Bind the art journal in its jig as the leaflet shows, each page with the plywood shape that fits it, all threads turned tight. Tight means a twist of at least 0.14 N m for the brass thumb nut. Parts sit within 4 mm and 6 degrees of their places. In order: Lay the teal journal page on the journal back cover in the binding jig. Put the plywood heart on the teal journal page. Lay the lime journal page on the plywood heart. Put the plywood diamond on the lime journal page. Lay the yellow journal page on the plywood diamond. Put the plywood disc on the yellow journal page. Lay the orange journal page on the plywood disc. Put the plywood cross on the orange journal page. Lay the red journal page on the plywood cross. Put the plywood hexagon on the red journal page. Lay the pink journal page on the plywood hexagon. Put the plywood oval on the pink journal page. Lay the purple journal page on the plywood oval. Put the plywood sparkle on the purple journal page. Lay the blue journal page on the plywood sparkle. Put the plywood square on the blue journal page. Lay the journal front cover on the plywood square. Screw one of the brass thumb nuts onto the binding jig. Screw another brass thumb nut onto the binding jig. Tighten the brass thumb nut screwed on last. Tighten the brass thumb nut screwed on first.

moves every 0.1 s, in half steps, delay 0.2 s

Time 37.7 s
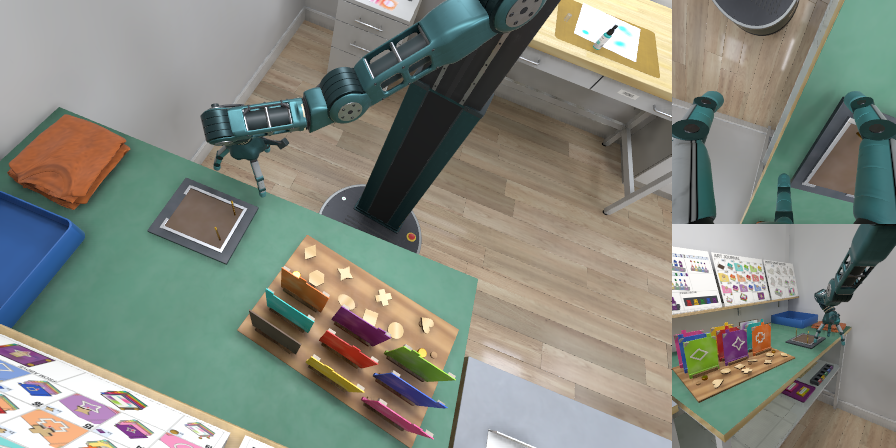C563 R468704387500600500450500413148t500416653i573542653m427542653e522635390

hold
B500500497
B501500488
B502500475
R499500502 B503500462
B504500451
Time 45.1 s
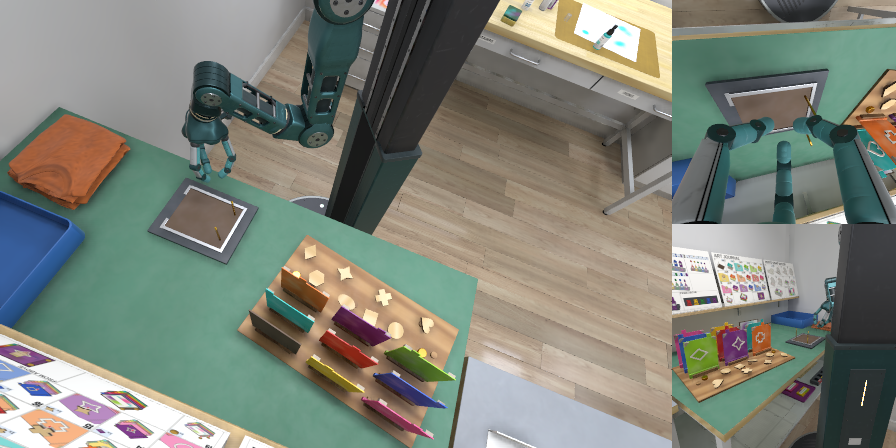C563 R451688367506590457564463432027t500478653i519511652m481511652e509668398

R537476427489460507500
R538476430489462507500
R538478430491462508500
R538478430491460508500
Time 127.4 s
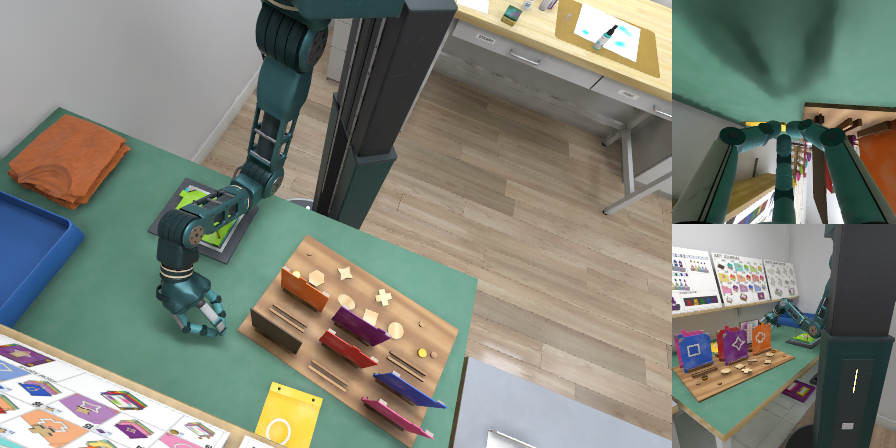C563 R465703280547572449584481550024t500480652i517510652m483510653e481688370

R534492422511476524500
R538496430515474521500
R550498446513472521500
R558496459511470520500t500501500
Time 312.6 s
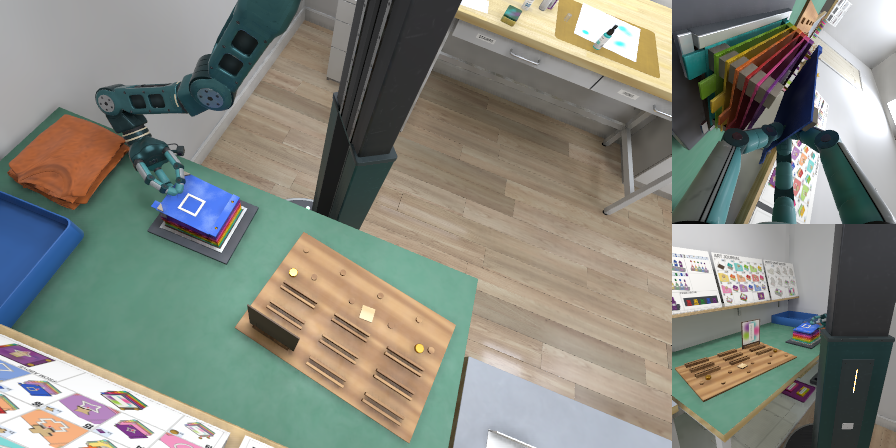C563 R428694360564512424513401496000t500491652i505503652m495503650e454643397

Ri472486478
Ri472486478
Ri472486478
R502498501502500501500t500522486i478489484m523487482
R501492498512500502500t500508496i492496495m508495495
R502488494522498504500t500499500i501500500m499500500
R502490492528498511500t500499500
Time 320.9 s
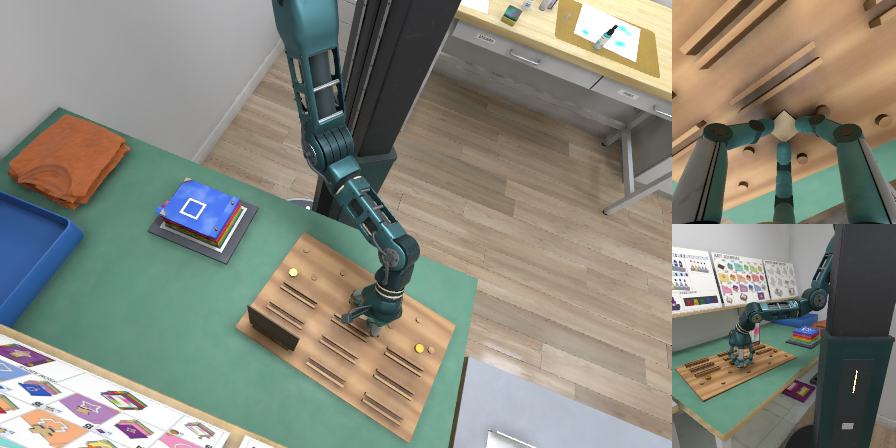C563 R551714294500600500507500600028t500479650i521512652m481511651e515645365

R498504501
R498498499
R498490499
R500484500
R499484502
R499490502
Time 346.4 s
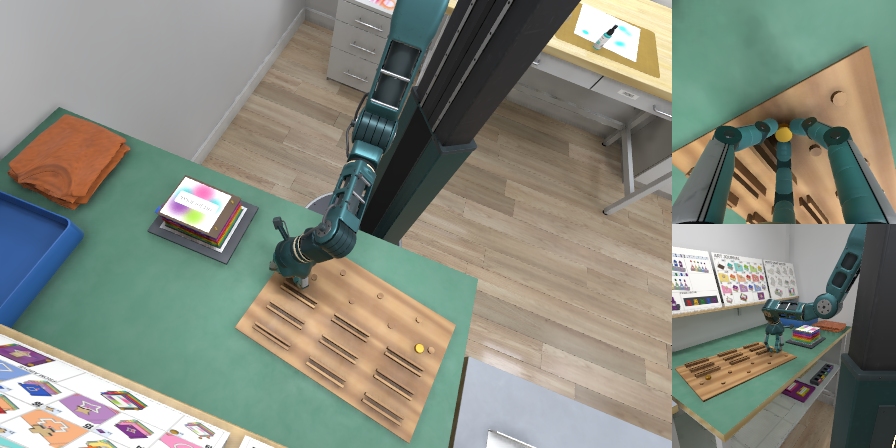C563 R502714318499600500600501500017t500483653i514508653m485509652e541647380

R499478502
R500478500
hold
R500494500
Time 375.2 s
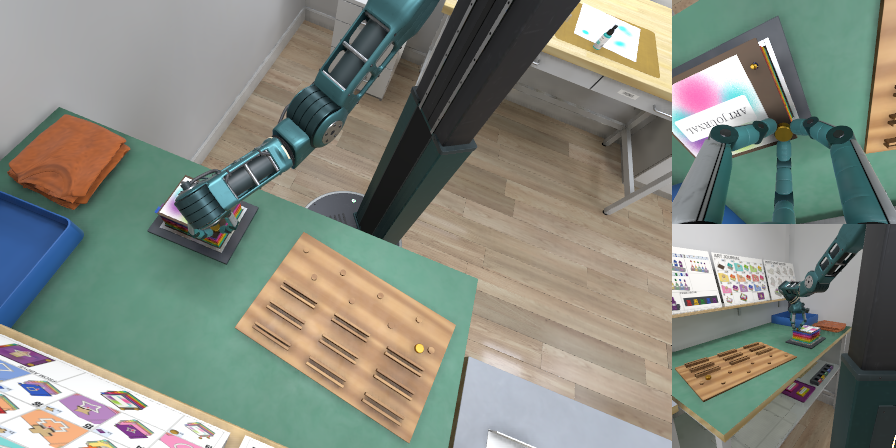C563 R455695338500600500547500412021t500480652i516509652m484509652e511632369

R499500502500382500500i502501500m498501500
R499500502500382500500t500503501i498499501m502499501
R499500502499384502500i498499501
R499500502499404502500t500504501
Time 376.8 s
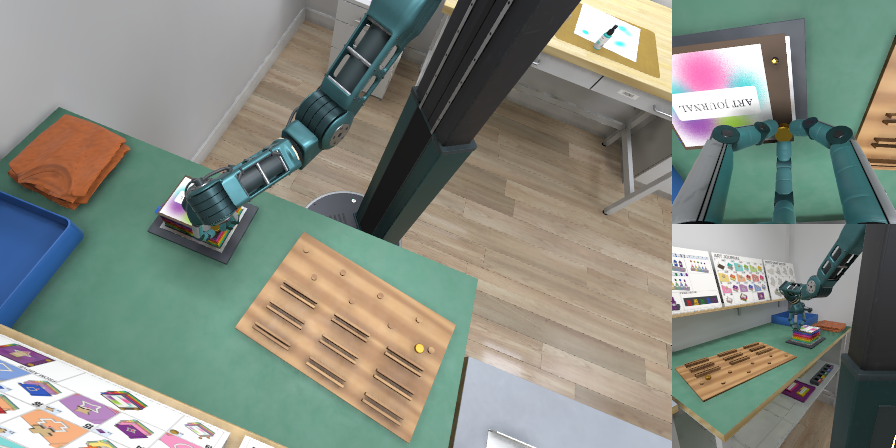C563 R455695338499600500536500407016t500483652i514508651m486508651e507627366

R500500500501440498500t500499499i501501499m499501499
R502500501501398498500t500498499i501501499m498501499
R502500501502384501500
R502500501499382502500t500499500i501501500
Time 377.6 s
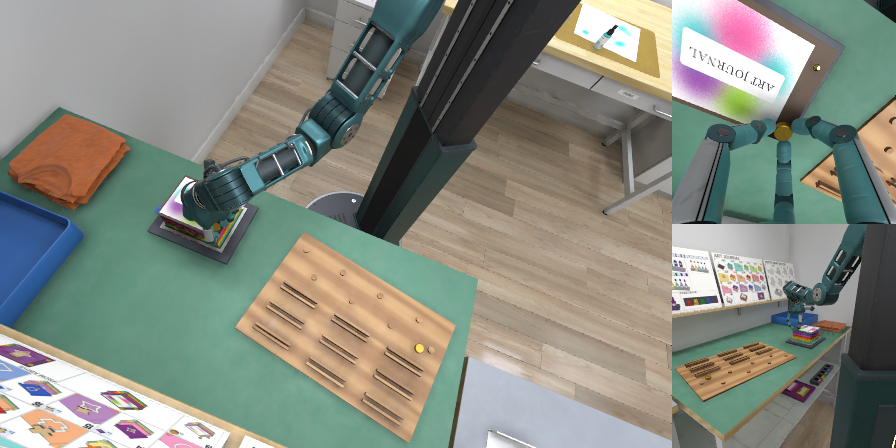C563 R455695338500600501597500476023t500480652i517510651m483510651e520642380

R499500502499442502500t500501500i499500500m500500499
R500502500500498500500t500505498i494496497m506497497
R502502501498560499500t500510495i488493493m512493493
R502500499498602499500t500512494i485492492m515491492
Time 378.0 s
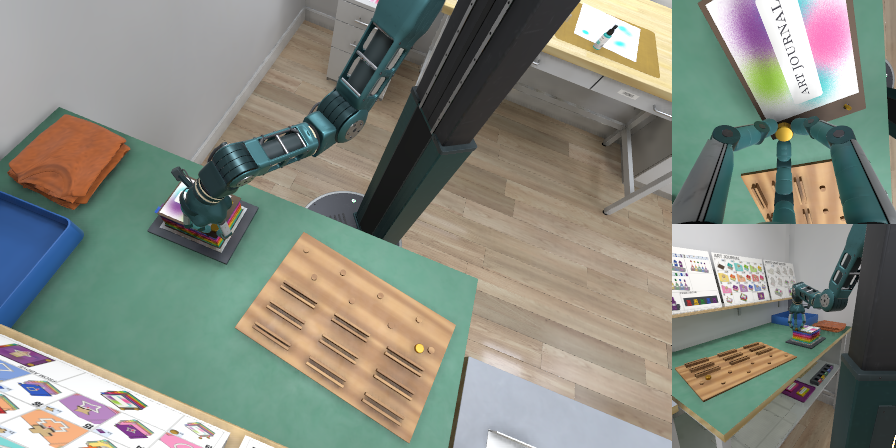C563 R455695338499600501595500532020t500482653i516509652m484509652e522644385

R501500498500616500500
R500500500502620501500
R500498500502620501500
R500498500502620501500
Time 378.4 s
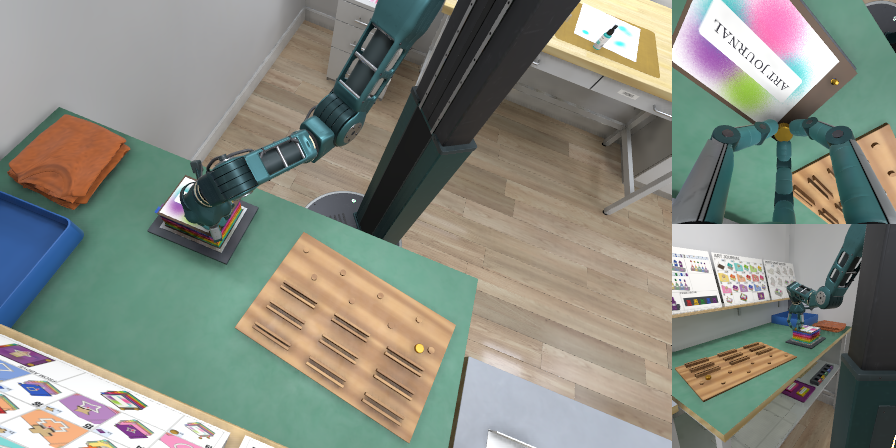C563 R455695338500600500593500464016t500483652i514508651m486508651e518639376

R501498498500618500500
R500498500500596500500
R500498500500560500500
R500498500501526498500
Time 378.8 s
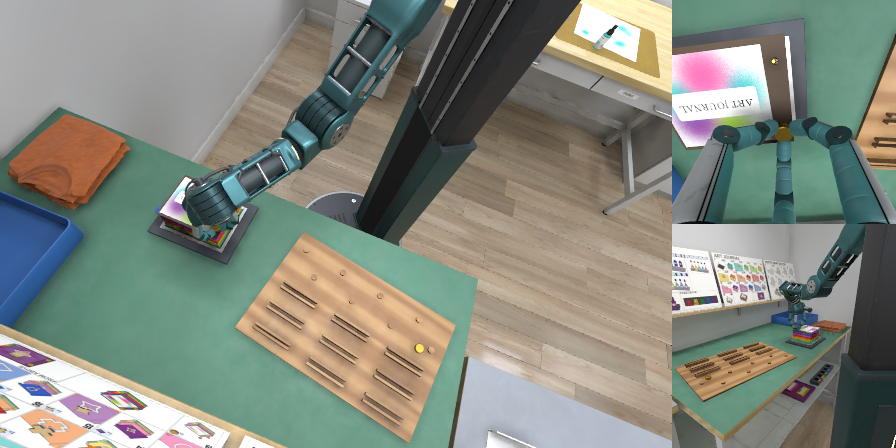C563 R455695338499600500536500407016t500483652i514508651m486508651e507628367

R500498500501508498500
R500498500500502500500
hold
hold
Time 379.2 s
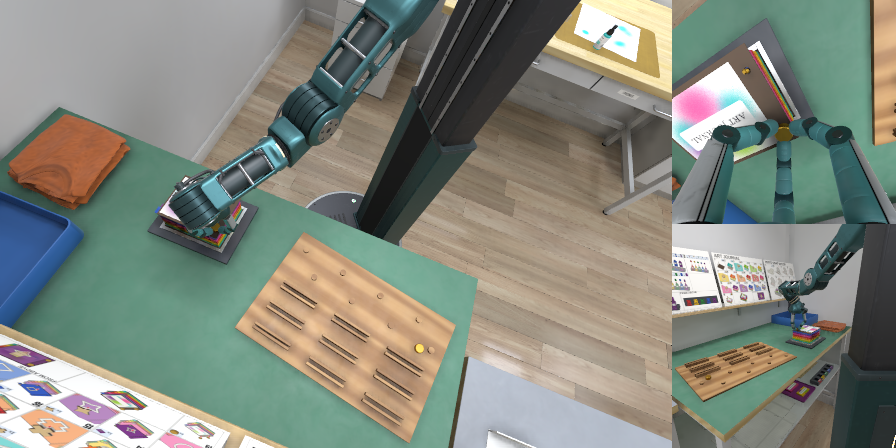C563 R455695338500600500518500402016t500483652i514508651m486508651e505625365

hold
R500498500500498500500t500506498i493496497m507496497
R500498500500490500500t500499500i499500500m501500500
R500500500500454500500i501500500m499500500
R500500500500412500500t500499500i501501500m499501500
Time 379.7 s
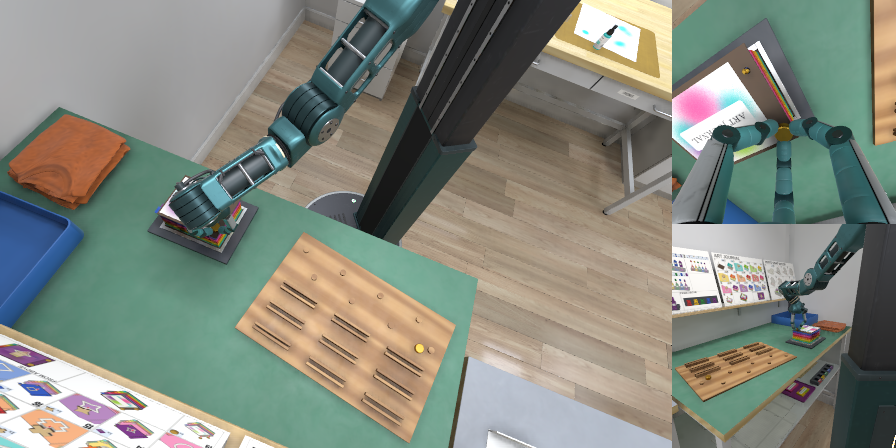C563 R455695338499600500519500402017t500483652i514508652m486508651e505625365

R502500501500388500500t500499499i501501499m498501499
R502500501502384501500t500498499i502501499m498501499
R501502502502384501500
R501502502500382500500t500502501i499500501m500500502
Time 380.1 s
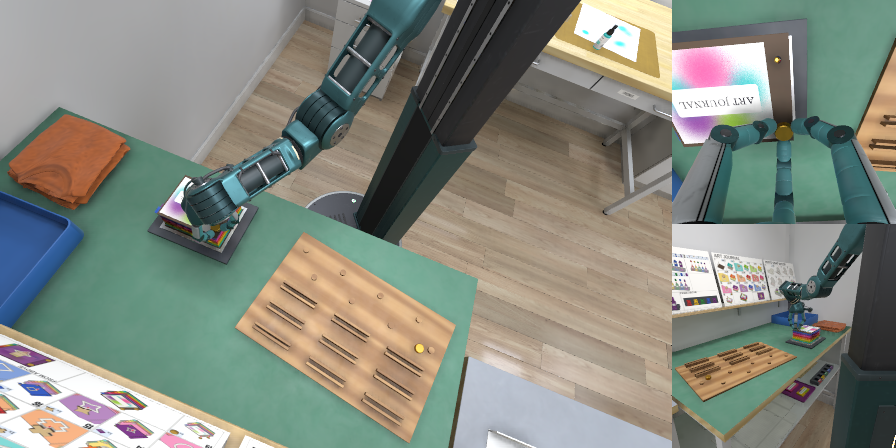C563 R455695338500600500572500431021t500480652i516509652m484509651e515637373

R501502502500382500500
R499500502500390500500t500504501i498499501m502499501
R499500502500422500500t500501500
Rt500505497i494497497m506497497
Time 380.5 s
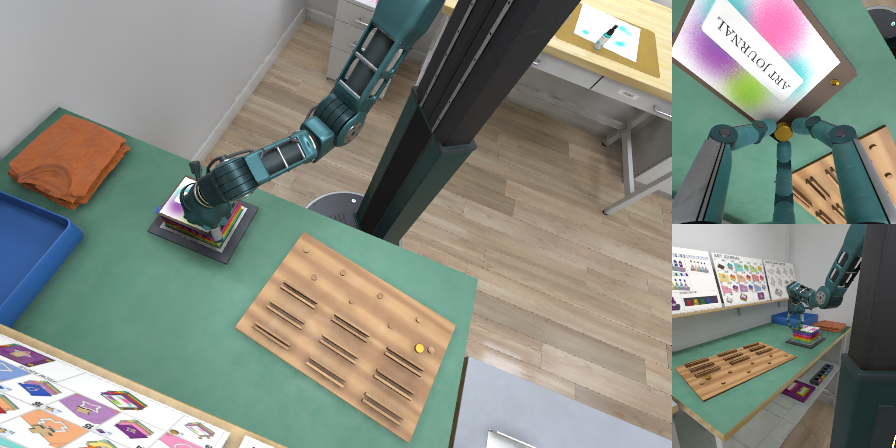C563 R455695338500600501600500507022t500481653i517510652m483510653e522644383

R500500500498530499500t500510495i489493494m511493494
R501500498498584499500t500513493i485491491m515491491
R501500498499612502500t500512494i487492492
R501498498499618502500
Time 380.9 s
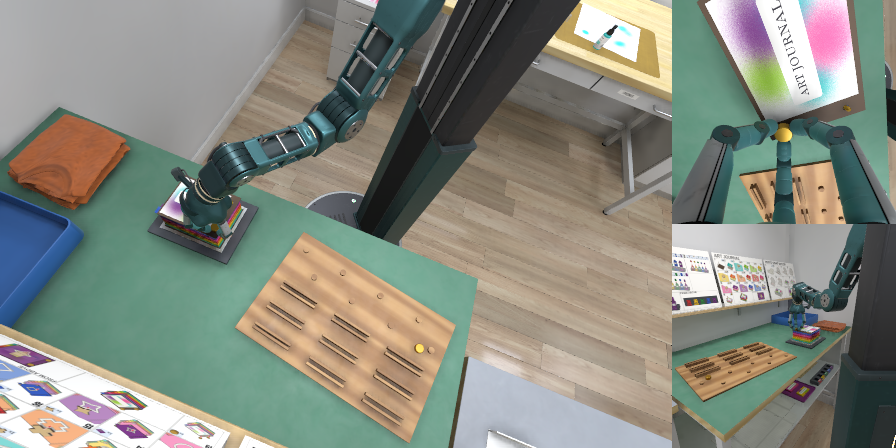C563 R455695338500600500599500514017t500483652i514508651m486508652e521643382

R501498498500618500500t500511495
R501498498500618500500
R501498498502620501500
R500498500502612501500t500508496i490494495m510494495
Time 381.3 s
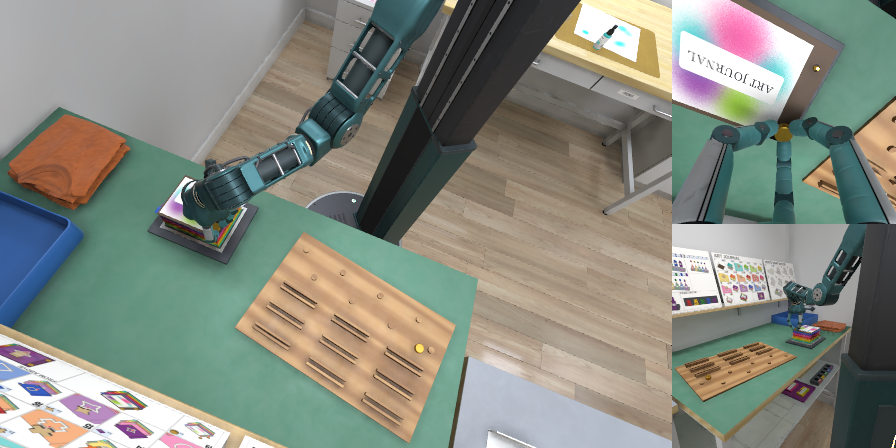C563 R455695338500600499578500437016t500483652i514508651m486508651e514635372

R500498500502580499500t500503499i497498499m503498499
Rt500499500i501500500m499500500
R500498500501472498500t500499500i501501500
R500500500501418498500t500499500i501501500m499501500
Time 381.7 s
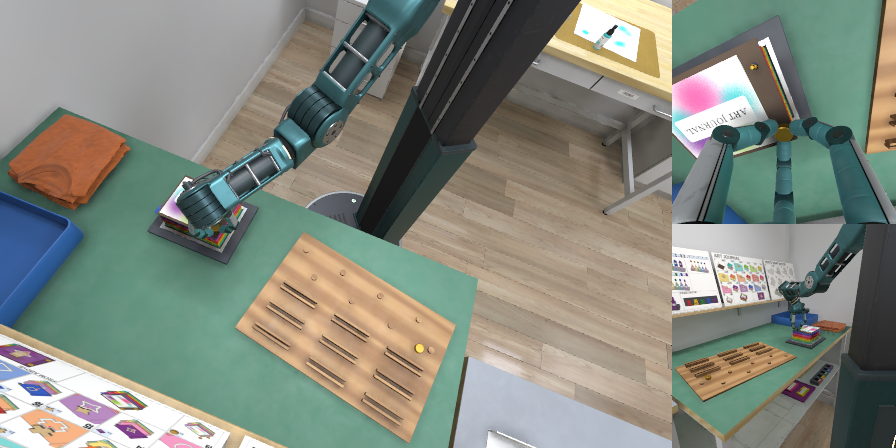C563 R455695338499600501523501403018t500482652i514508651m485508652e506625365

R502500501500388500500t500498500i501501500m498501500
R502500501500382500500t500498499i501501499
R501500502500382500500t500499499
R501500502500382500500t500503500i499499501m501499501
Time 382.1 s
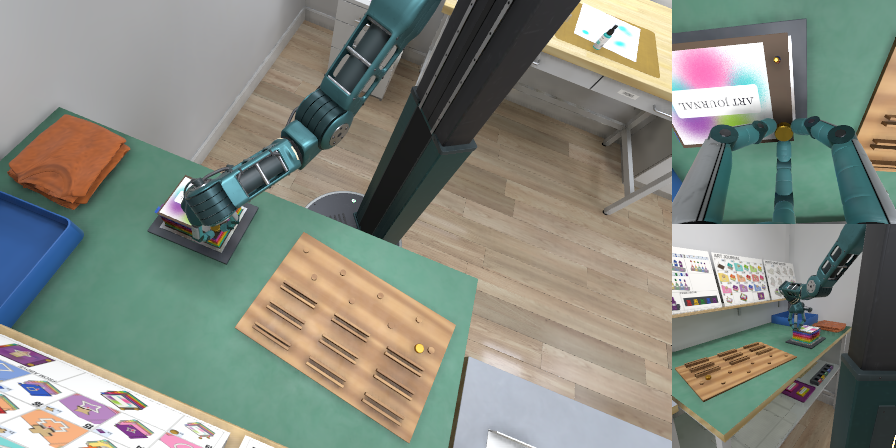C563 R455695337500600500572500431022t500480652i517510652m484509652e515637373

R501500502500382500500t500503501m503498501
R499500502500390500500t500503501i498499501
R499500502499422502500t500501500i499500500m501499500
Rt500505497i494496496m506496496
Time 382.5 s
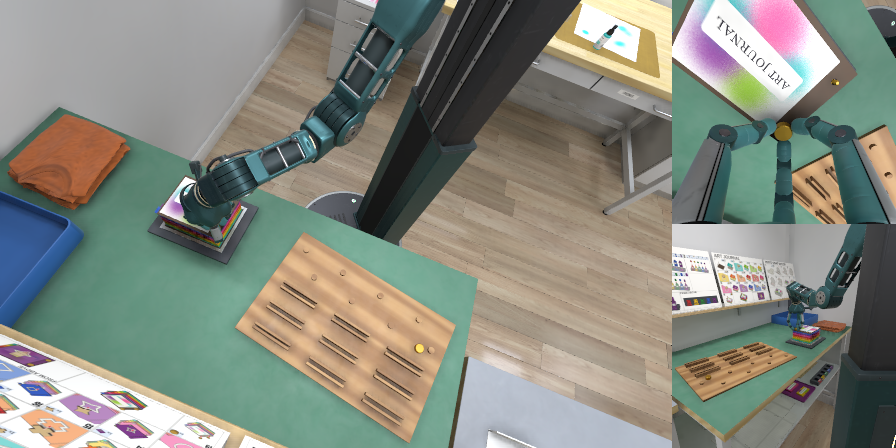C563 R455695338500600501600500507021t500481653i516509652m485509653e521644383

R500500500500530500500t500509495i488493493m513493492
R500502500500584500500t500510495i487493493m513492492
R500500500500612500500t500508496i490494495m511494494
R500498500500618500500t500509496i489494494m512493493
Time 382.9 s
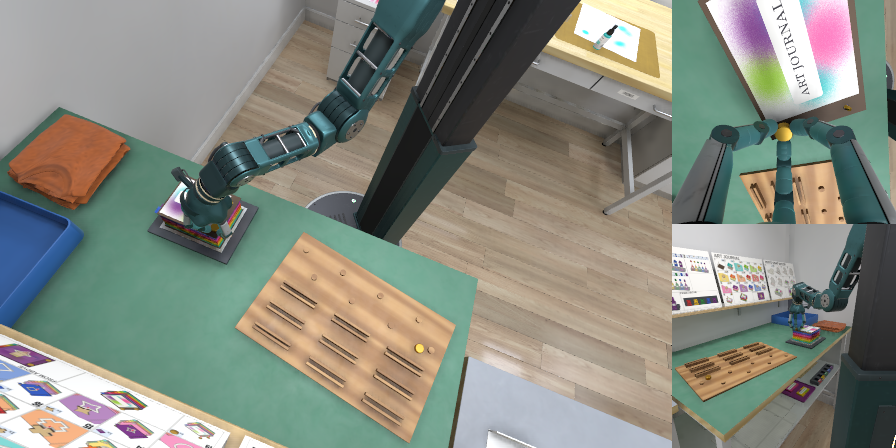C563 R455695338500600501599500515017t500483651i515508651m486508651e521643382

R500498500500618500500t500510495i488493493m513492492
R500498500499618502500t500511495i487493493m514492492
R500498500500618500500
R500498500500612500500t500508496i490494495m511494494
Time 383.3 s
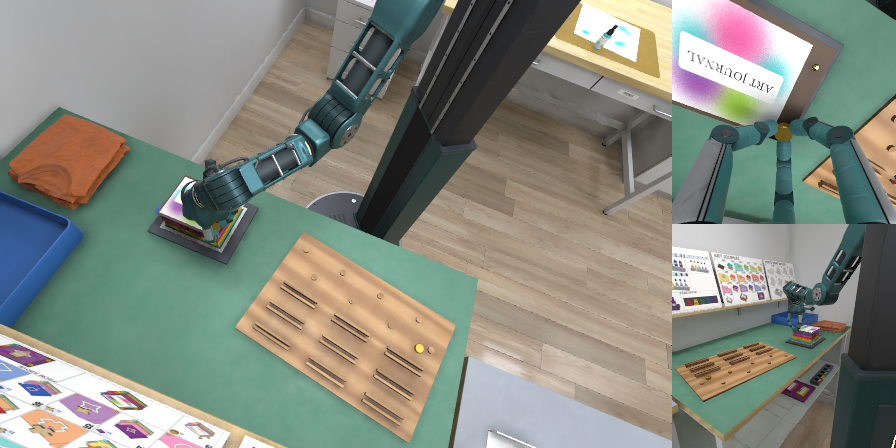C563 R455695338500600500577500437016t500483651i514508651m486508651e514635372

R500498500502580501500t500503499i497498499m504498499
Rt500499500i501500500m499500500
R500498500501468498500t500499500i501501500
R500500500499414498500t500498499i501501499m499501499
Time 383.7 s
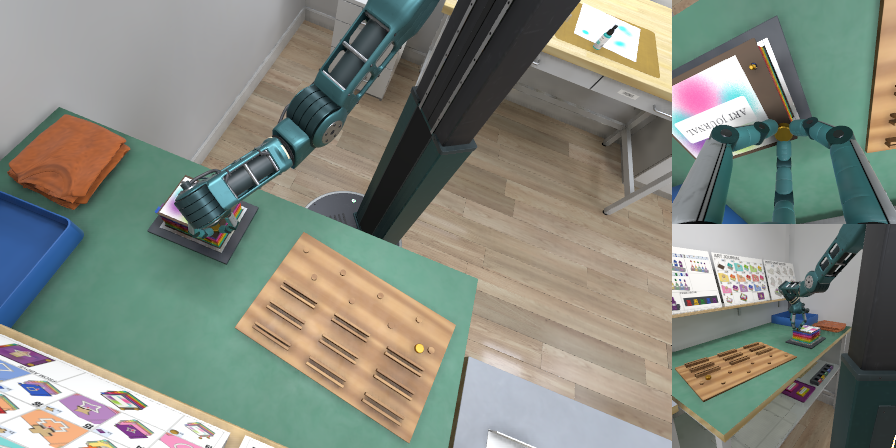C563 R455695338499600501522501402018t500482652i515509651m486508652e506625365

R502500501500388500500i501501500m498501500
R502500501499384502500t500499500i501501500
R502500501500382500500
R499500502500382500500t500497501i500500501m501500501
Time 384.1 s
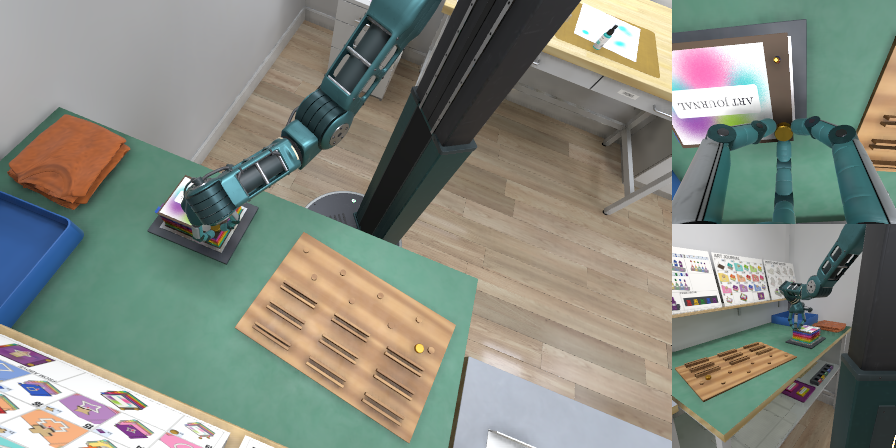C563 R455695338500600500572500431022t500480651i517510651m484509652e515637373

R499500502500382500500i498499501m503498501
R499500502499390502500t500498501
R499500502499422502500i496498501
Rt500503499i496498498m504498498
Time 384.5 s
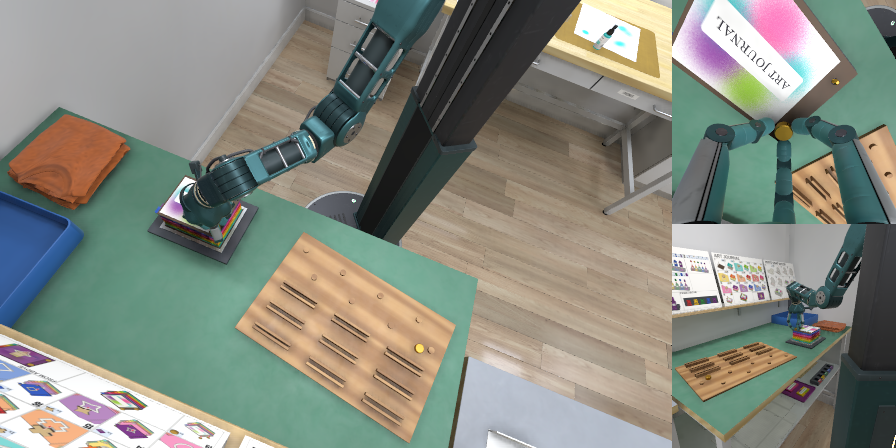C563 R455695338500600501600500507023t500477652i517510652m485509653e522644383

R498500499500530500500t500508497i491495495m510494494
R498502499498584499500t500512495i486492491m515491491
R499500498498612499500i486492491m515491490
R498498499500618500500
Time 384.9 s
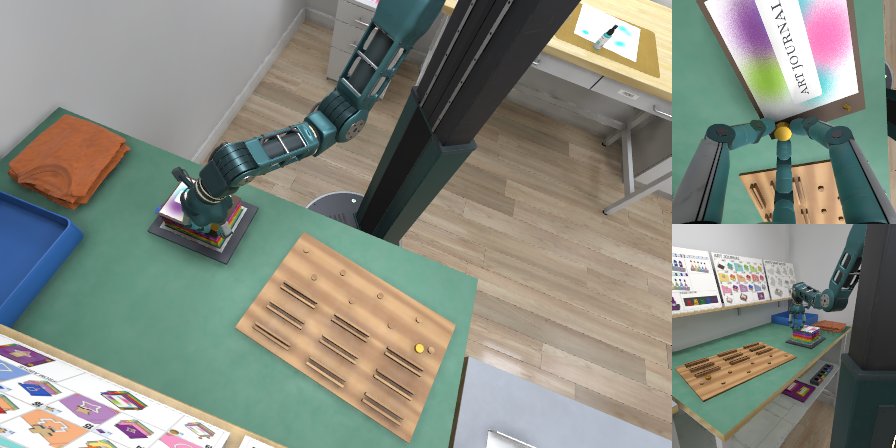C563 R455695338500600501599500514017t500481651i514508652m487508652e521643382

R500498500502618501500m514492491
R500498500502618501500i487493493m514492492
R500498500502618501500
R500498500500612500500
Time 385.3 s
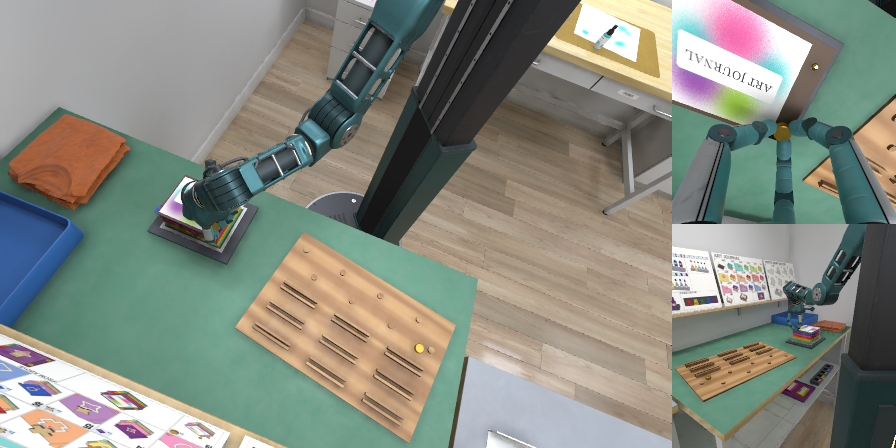C563 R455695338500600500577500437016t500481651i513508651m487507651e514635372

R499498502500578500500
R499498502500542500500
Rt500507497i490494494m512493493
R501498502500504500500t500505497i491495495m510494494
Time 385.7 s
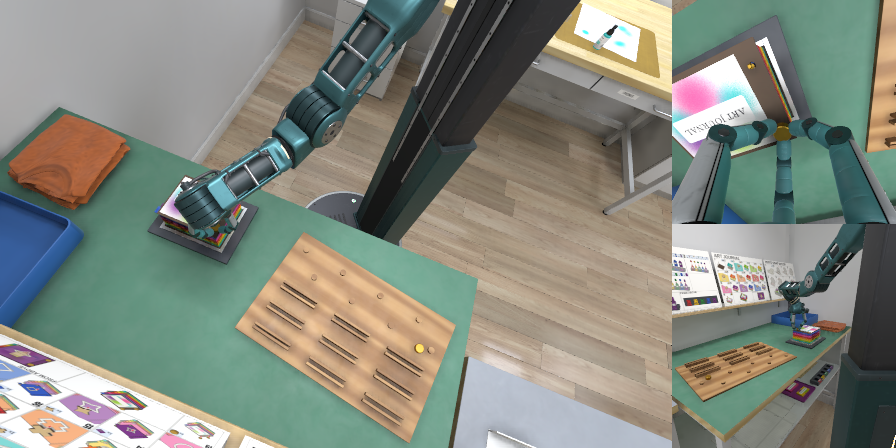C563 R455695338499600500522500402016t500481651i513508651m487507651e505625365

Rt500505498i492496496m510495495
Ri491495495m511494494
Rt500504499i494497497m508496496
Rt500501499i498499499m503499499
R502498501500490500500t500499500i501500500m499500500
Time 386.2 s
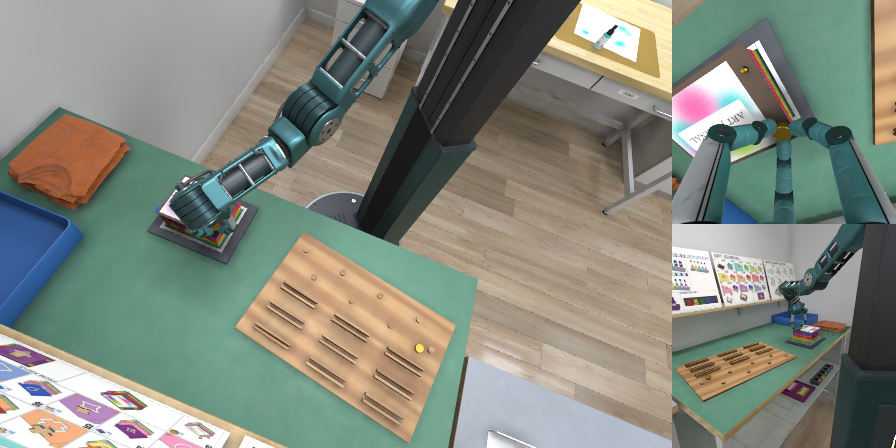C563 R455695338499600500518500402017t500481651i514508651m487508652e505625365

R500498500500452500500t500499500
R500500500500412500500t500498500i501501500m499501500
R502500501500390500500
R502500501502384501500
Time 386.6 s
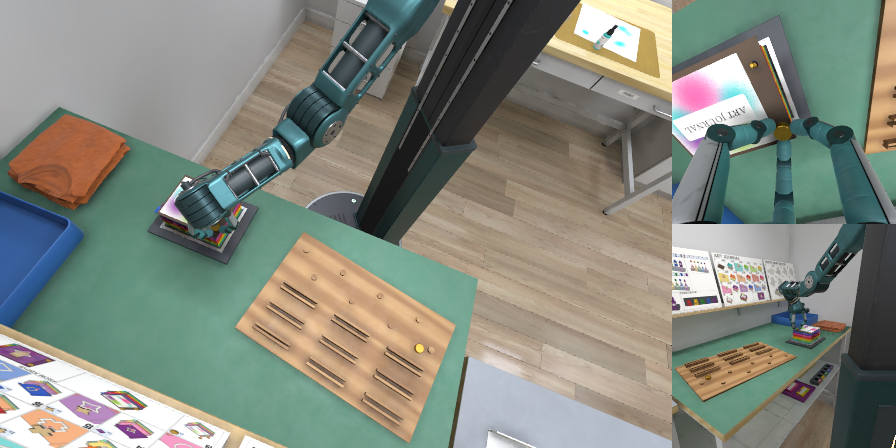C563 R455695337500600500548500412021t500479651i516509652m485509652e510631368

R499500502502382501500t500501500
R499500502500382500500t500500501i499500501m502499500
R499500502500384500500t500502501i501501501
R499500502500390500500t500502501
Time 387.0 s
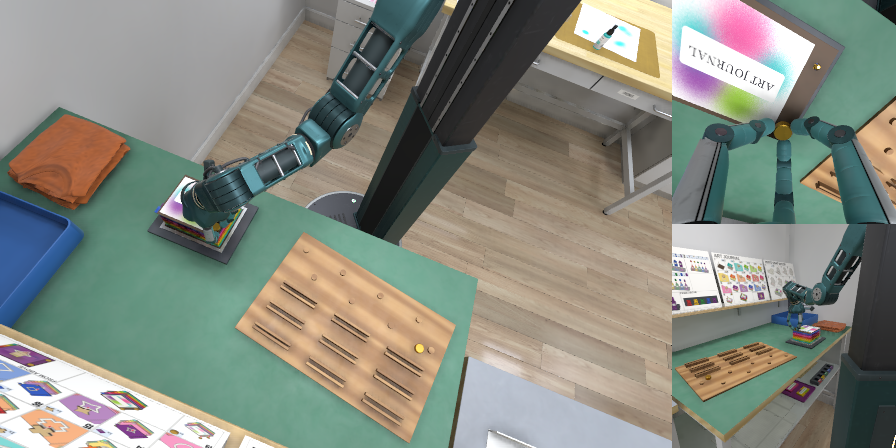C563 R455695338500600501597500477022t500479651i516509652m485509652e519641379

R499500502499422502500t500504501
R498500501498466501500t500504500
R500502500498530499500t500501499i496498498m503498498
R502502501501584498500t500504497i491495496m509495495
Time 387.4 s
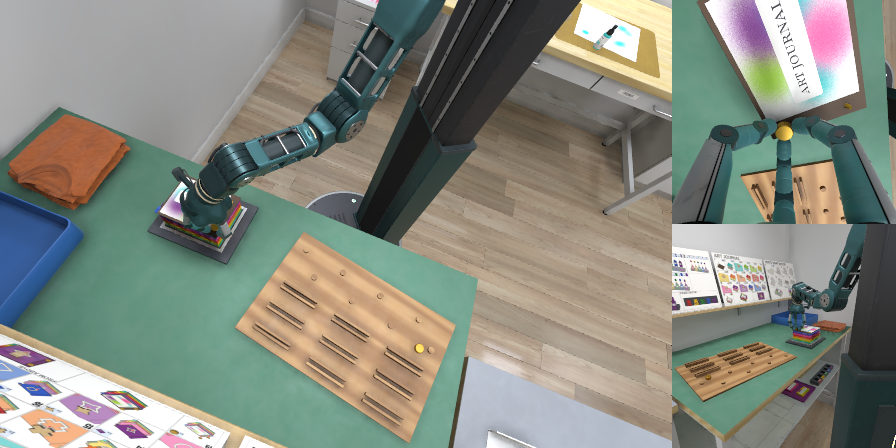C563 R455695338499600500595501531020t500482653i517510653m485508653e522644385

R500500500500612500500t500506496i490494495m511494494
R498498499499618502500t500508496i490494495m511494494
R500498500499618502500t500509496i489494495m512493494
R500498500500618500500t500511495i488493493m513492493
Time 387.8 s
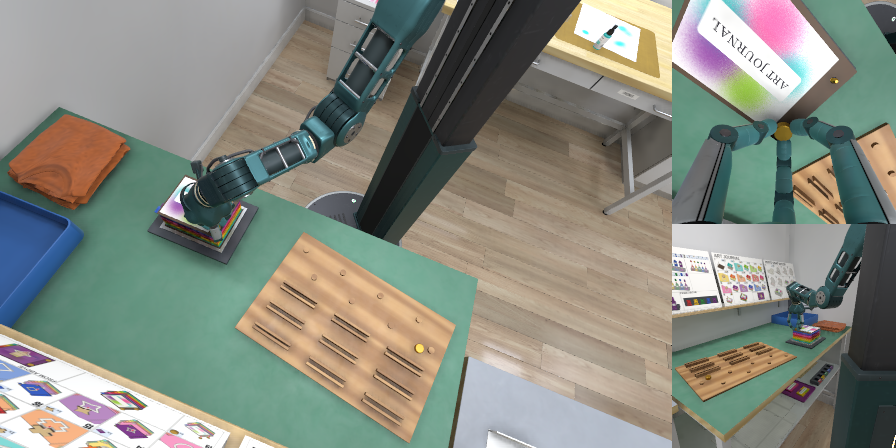C563 R455695338500600500593500464017t500482652i515509651m487507651e519640378

R500498500500618500500t500509496i490494495m511493494
R500498500500612500500t500506498i494496497m507495497
R501498502502580499500t500502499i498499499m502499499
Rt500500499i501500500m499500500
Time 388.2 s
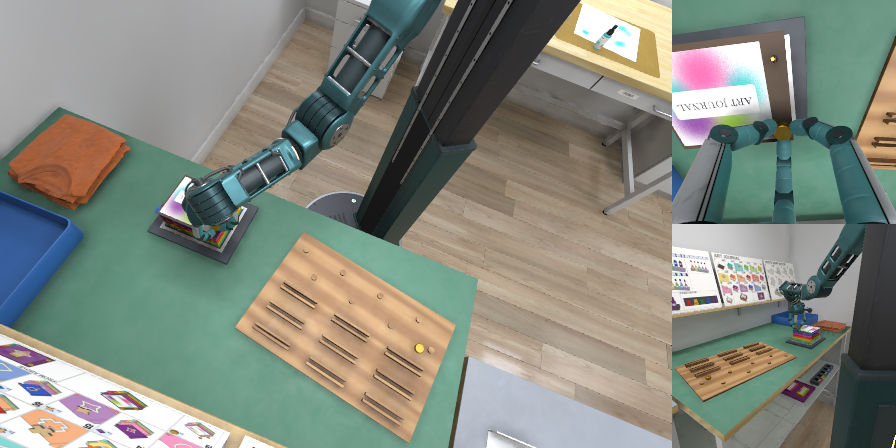C563 R454695337499600500537500407017t500481652i514508651m488507652e508629367

R502498501501470498500t500499499i501501500m499501499
R502500501498416499500t500498500i502501500m499500499
R502500501500388500500t500498500i502501500m499501500
R501498502500382500500m499501500
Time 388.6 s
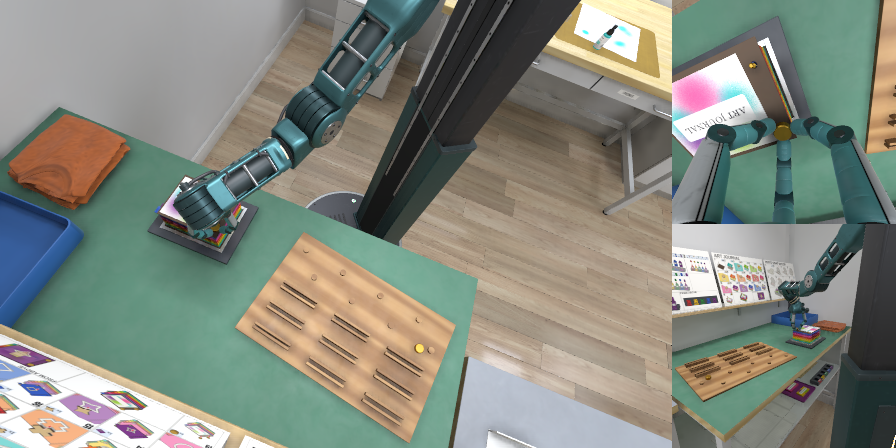C563 R455695337500600500547500412021t500479652i516509652m485508651e510630368

R500500500500382500500t500501500
R498500499499382502500t500501501i499499501m501499501
R500500500499382502500t500503501i497498501m502499501
R499500502499388502500t500504501
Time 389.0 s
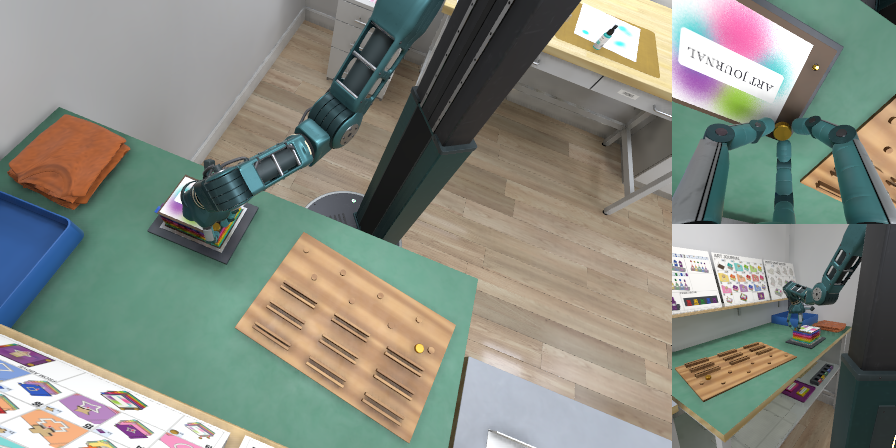C563 R455695337500600501597500476023t500479652i517510652m484509652e519641379

R499500502498420501500t500505500i501500500
Rt500503498i495497497m504498498
R500500500500532500500t500507496i489494494m510494494
R500500500500586500500t500508495i487493493m512493493
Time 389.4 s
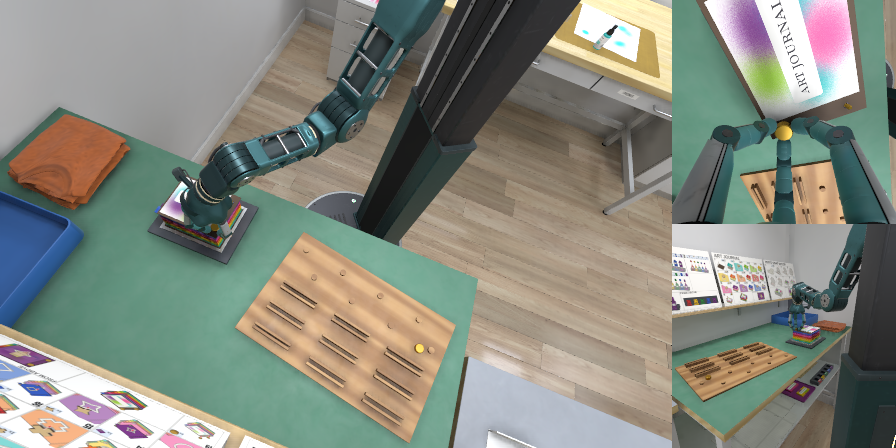C563 R455695338499600500595501532019t500482653i516509653m486508653e522645385

R499500498500612500500m512493493
R499498498500618500500t500510496i487493494m513493493
R500498500500618500500t500511495i486492492m514492492
R499498502502620501500t500511495i487493493m511494494
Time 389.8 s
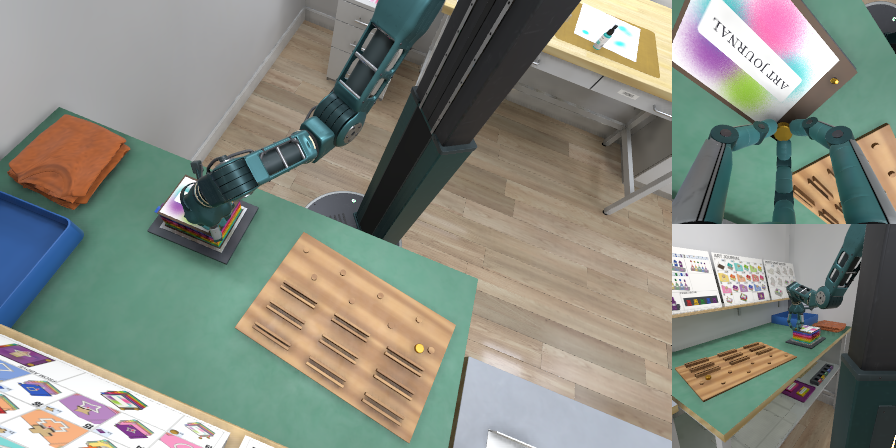C563 R455695337500600500593500464016t500481652i514508652m488507651e518640377

R499500502502618501500t500510496i489494495m509495496
R499498502502612501500t500509496i491495496m509495496
R499498502500578500500
R501498502500542500500t500510495i490494495m510494494
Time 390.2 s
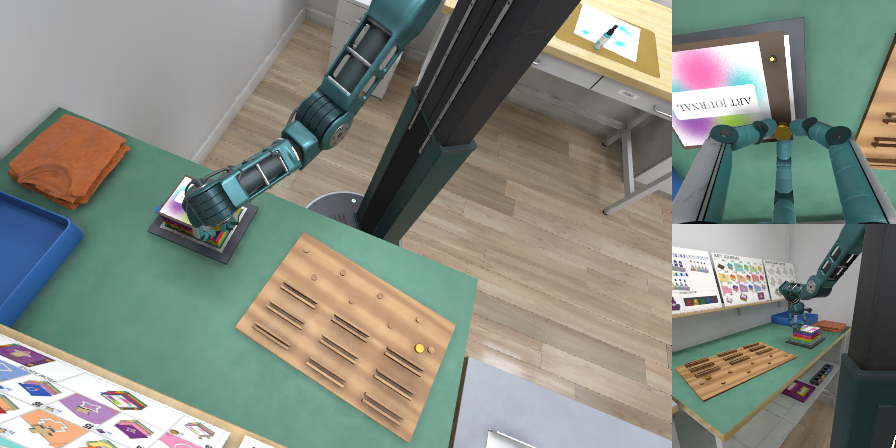C563 R455695337499600500537500407017t500481652i514508652m487507652e508628367

R501498502500516500500t500509496i491495495
Rt500509496i490494495m511493494
Rt500510495i489493494m513492492
Rt500511495i487492493m515491491
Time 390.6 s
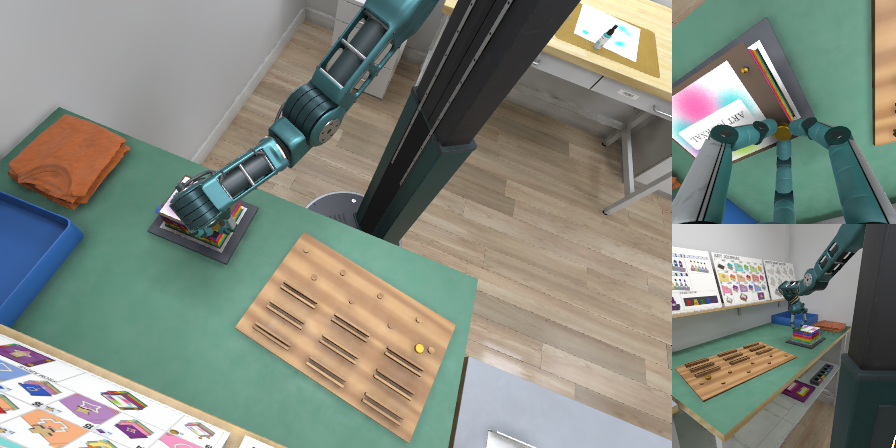C563 R455695338499600500518501402016t500482652i514508652m486508652e505625365

Rt500509496i490494494m512492493
Rt500503499i497498498m504497498
R500498500t500499500i501500500m499500500
Rt500498500i501501500m499501500
R500494500t500500499i499500500m501500500
R500478500t500499500i500500499m500500499
R501464498498498499500t500497500i503502500m497502500
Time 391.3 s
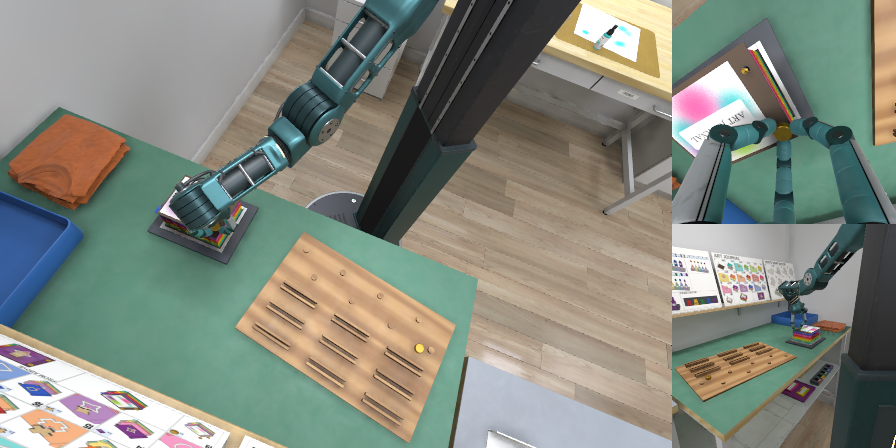C563 R455695338499600501519501402020t500480652i515509652m485509653e505625365

R509464492500488500500t500496500i505503500m495503499
R517472484502476501500t500497500m495503500
R529478473502466501500t500499501i503502501
R538478463501462502500i502501501
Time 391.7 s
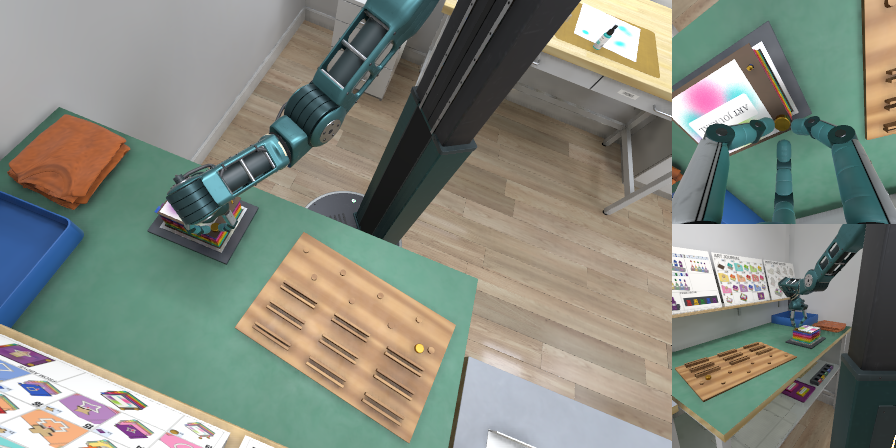C563 R456689337499600500524500403027t500477652i518510652m482511652e508627366

R551482457501462502500
R562484448499462502500t500499500
R572486440499462502500
R582486437498460501500
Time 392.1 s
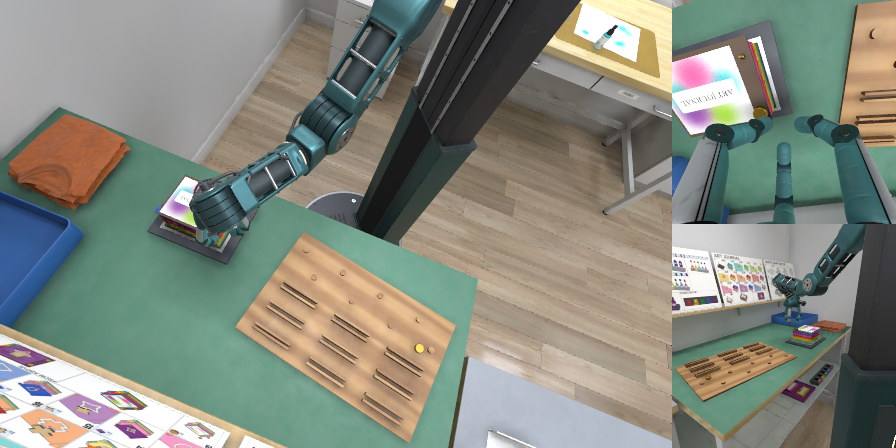C563 R464684329498600501548502413031t500476653i520512653m480512652e517632364

R588486437498460501500
R592484436498462501500
R592480436499464502500
R592478438499464502500
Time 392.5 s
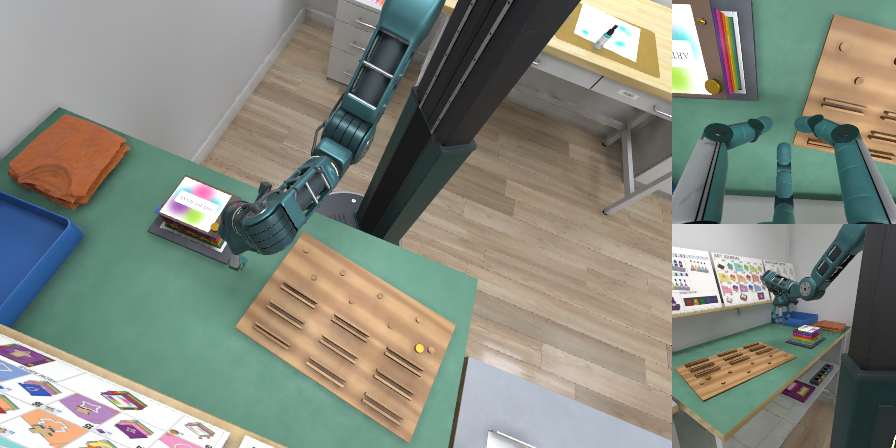C563 R481682316496600499571502430031t500475652i520512653m480512652e528635361

R593478440500464500500
R595478441498466499500
R596476443498468499500
R596474445498468499500
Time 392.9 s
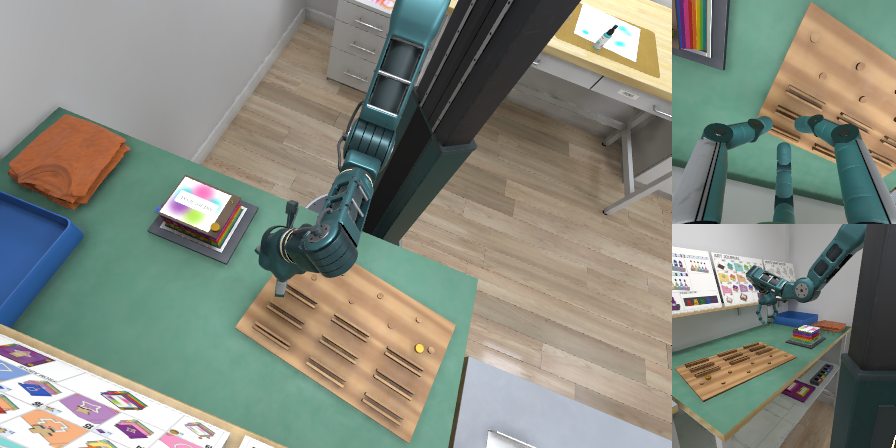C563 R500677303495600498587503450031t500475652i520512653m480512652e537634357

R597472448500470500500
R598472452501470498500
R599470455501472498500
R599468457501472498500
